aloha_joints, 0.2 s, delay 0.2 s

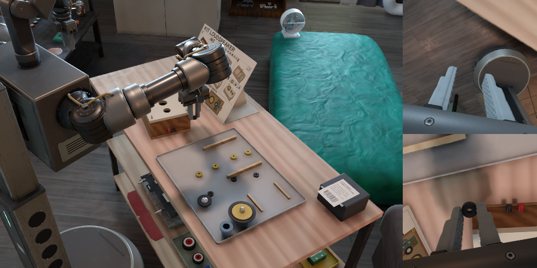R joints 106 24 -115 98 -70 11 90, 541 -196 911, 0 0 -100, -96 29 0, 20. L joints 143 56 -131 126 -79 25 -30, 402 400 1052, 0 0 -100, -3 -100 0, 36. Torso joints 700. Base. Camera -399 -1089 1892, 57 52 -64, 68 -74 1
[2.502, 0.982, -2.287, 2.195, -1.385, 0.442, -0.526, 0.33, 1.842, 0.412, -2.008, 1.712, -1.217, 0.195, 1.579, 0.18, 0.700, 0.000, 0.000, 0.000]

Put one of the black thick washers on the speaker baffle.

[2.502, 0.982, -2.286, 2.196, -1.383, 0.441, -0.524, 0.33, 1.942, 0.266, -2.016, 1.625, -1.210, 0.336, 1.638, 0.11, 0.700, 0.000, 0.000, 0.000]
